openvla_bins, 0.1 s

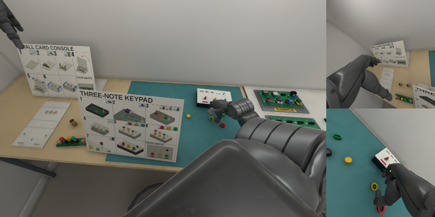R 270 36 742, 0 60 80, -10 -80 60, 27, tips 16 17 108, 16 75 108, 6 44 75, -10 40 66, -22 39 60. L -400 -201 375, -1 61 80, 57 65 -49, 96, tips 15 12 123, 21 -106 124, 4 -106 125, -13 -107 122, -28 -104 102. Base. Head -35 52. Camera 643, 0 -61 -79

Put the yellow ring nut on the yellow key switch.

128 129 128 128 128 128 63 129 127 128 129 127 129 128 127 130 128 127 129 129 128 130 128 128 128 128 128 128 255 128 128 128 128 128 128 128 128 128 128 128 128 128 128 128 128 128 128 128 128
